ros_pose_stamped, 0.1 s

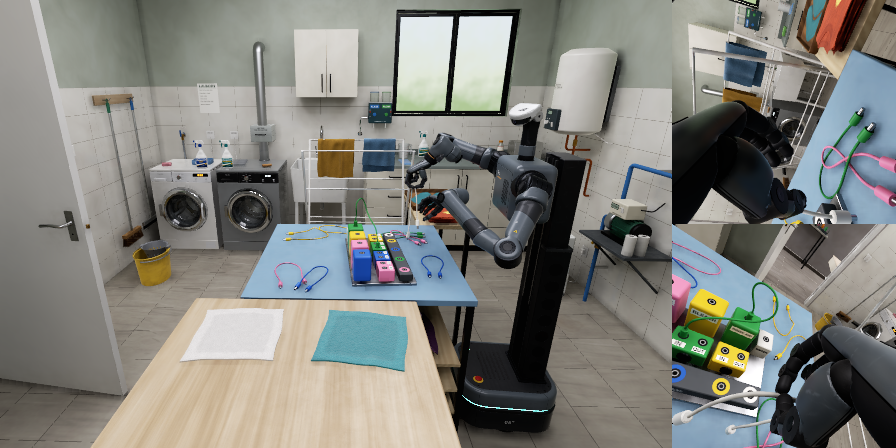R 511 6 286, 1 1 -100, 99 -17 1, 0, tips 18 36 108, 24 51 110, 6 45 63, -14 43 56. L 452 -24 153, 63 -17 -76, -5 96 -26, 37, tips 17 -20 124, 26 -73 125, 6 -73 125, -15 -73 121. Base. Camera 680 1746 736, 10 -94 -34, -99 -11 0
right_pose: {position: {x: 0.5114, y: 0.0062, z: 0.2859}, orientation: {x: -0.764, y: -0.646, z: -0.006, w: 0.001}}
right_gripper: {position: 0.0000}
right_thumb: {thumb_x: 0.0178, thumb_y: 0.0364, thumb_z: 0.1083}
right_index: {index_x: 0.0243, index_y: 0.0510, index_z: 0.1098}
right_middle: {middle_x: 0.0056, middle_y: 0.0451, middle_z: 0.0627}
right_ring: {ring_x: -0.0135, ring_y: 0.0426, ring_z: 0.0562}
left_pose: {position: {x: 0.4520, y: -0.0239, z: 0.1525}, orientation: {x: -0.067, y: 0.935, z: -0.114, w: 0.329}}
left_gripper: {position: 0.0367}
left_thumb: {thumb_x: 0.0170, thumb_y: -0.0199, thumb_z: 0.1238}
left_index: {index_x: 0.0259, index_y: -0.0733, index_z: 0.1248}
left_middle: {middle_x: 0.0056, middle_y: -0.0729, middle_z: 0.1247}
left_ring: {ring_x: -0.0149, ring_y: -0.0731, ring_z: 0.1208}
base: {forward: 0.0000, left: 0.0000, turn_left: 0.000}

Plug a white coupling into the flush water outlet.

right_pose: {position: {x: 0.5112, y: 0.0062, z: 0.2862}, orientation: {x: -0.764, y: -0.646, z: -0.006, w: 0.001}}
right_thumb: {thumb_x: 0.0179, thumb_y: 0.0446, thumb_z: 0.1041}
right_index: {index_x: 0.0233, index_y: 0.0430, index_z: 0.1047}
right_ring: {ring_x: -0.0134, ring_y: 0.0425, ring_z: 0.0563}
left_pose: {position: {x: 0.4519, y: -0.0239, z: 0.1526}, orientation: {x: -0.067, y: 0.935, z: -0.114, w: 0.329}}
left_gripper: {position: 0.0366}
left_thumb: {thumb_x: 0.0170, thumb_y: -0.0194, thumb_z: 0.1236}
left_index: {index_x: 0.0256, index_y: -0.0733, index_z: 0.1248}
left_middle: {middle_x: 0.0056, middle_y: -0.0728, middle_z: 0.1248}
left_ring: {ring_x: -0.0147, ring_y: -0.0732, ring_z: 0.1207}
